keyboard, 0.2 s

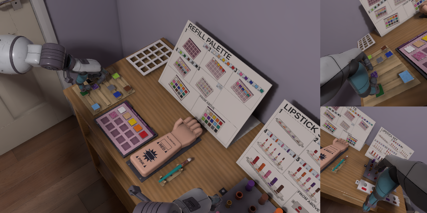R 79 902 286, 0 100 0, 83 0 55, 119, tips 21 -14 152, 30 130 154, 6 130 155. L -278 1055 883, 0 100 -1, -79 -1 -62, 16, tips 24 -33 133, 25 -84 135, 9 -54 93. Camera 1083, 0 81 59, 100 0 0

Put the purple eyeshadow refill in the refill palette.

L> d1 f9 w1
